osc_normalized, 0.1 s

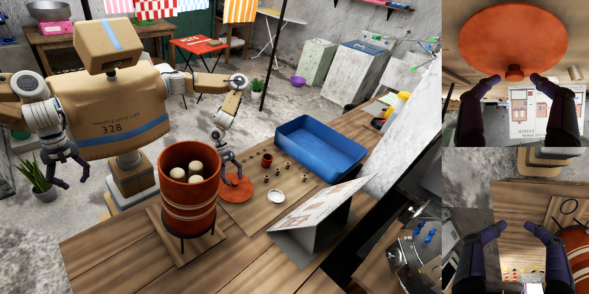R 311 -255 305, 12 0 -99, 0 100 0, 30, tips 0 -23 146, 0 23 146. L 447 337 62, 64 1 -77, -1 100 1, 52, tips 0 34 146, 0 -34 147. Base. Camera 948 -237 907, -56 51 -65, 62 78 9

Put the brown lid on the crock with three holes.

[-0.002, 0.001, 0.001, 0.000, 0.000, 0.000, 0.52, 0.000, 0.000, 0.000, 0.000, 0.000, 0.000, 0.003, -0.001, -0.011, 0.000, 0.000, 0.000, 0.17, 0.000, 0.000, 0.000, 0.000, 0.000, 0.000, 0.000, 0.000, 0.000]
